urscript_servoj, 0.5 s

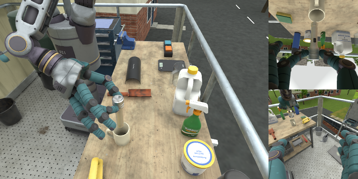R joints 15 31 0 121 84 45 -63, 699 -51 1206, 44 80 -42, 87 -49 -3, 202, tips 0 -119 232, 37 116 235, 0 116 235, -37 116 235. L joints 19 44 11 93 89 -78 -131, 708 616 1158, -3 81 -59, -100 -8 -5, 36, tips 0 36 231, 37 -125 232, 0 -28 234, -37 -125 232. Torso joints 245. Camera 1072 795 1575, -72 -20 -67, -25 97 -2
servoj([0.2556, 0.5482, -0.0030, 2.1113, 1.4735, 0.7806, -1.1024]) # right
rq_move(0) # right
set_thumb([0.000, -0.119, 0.232]) # right
set_index([0.037, 0.116, 0.235]) # right
set_middle([0.000, 0.116, 0.235]) # right
set_ring([-0.037, 0.116, 0.235]) # right
servoj([0.3346, 0.7672, 0.1964, 1.6219, 1.5565, -1.3582, -2.2791]) # left
rq_move(210) # left
set_thumb([0.000, 0.036, 0.231]) # left
set_index([0.037, -0.125, 0.232]) # left
set_middle([0.000, -0.028, 0.234]) # left
set_ring([-0.037, -0.125, 0.232]) # left
set_torso([0.245])

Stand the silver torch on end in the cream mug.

servoj([0.2561, 0.5483, -0.0031, 2.1112, 1.4726, 0.7818, -1.1021]) # right
servoj([0.3253, 0.7785, 0.1918, 1.6249, 1.5529, -1.3706, -2.3193]) # left
rq_move(228) # left
set_thumb([0.000, 0.017, 0.225]) # left
set_middle([0.000, 0.001, 0.222]) # left
